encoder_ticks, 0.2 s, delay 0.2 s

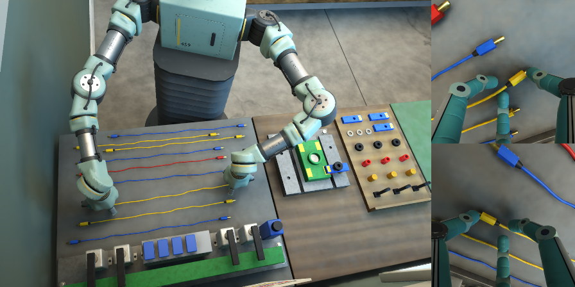R joints 89 15 -111 41 130 -90 -59, 667 -209 25, 1 -3 -100, -33 94 -3, 38, tips 0 -47 147, 15 9 146, -15 9 147. L joints 99 34 -123 95 117 -76 7, 517 220 17, -1 4 -100, -32 95 4, 38, tips 0 46 147, 15 -9 147, -15 -9 147. Torso joints 373. Base. Camera 906 54 1134, -44 6 -90, -13 98 13
3056,2219,787,2510,3525,1027,1380,38,0,-47,147,15,9,146,-15,9,147,3179,2440,654,3129,3375,1184,2131,38,0,46,147,15,-9,147,-15,-9,147,373,0,0,2048

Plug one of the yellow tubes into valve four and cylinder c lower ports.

3056,2219,787,2509,3526,1027,1380,38,0,-47,147,14,9,147,-14,9,147,3178,2440,654,3129,3374,1186,2131,28,0,47,147,8,-5,147,-8,-5,147,373,0,0,2048
